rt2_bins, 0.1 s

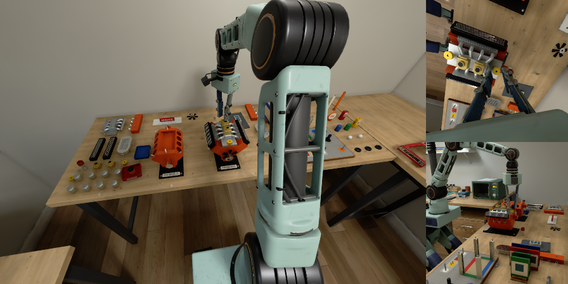R 571 -10 977, -1 0 -100, 82 57 -1, 27. Base. Camera 0 123 1393, 70 -11 -71, -15 -99 0

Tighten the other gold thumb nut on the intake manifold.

0 128 128 124 128 128 160 206 128 128 128
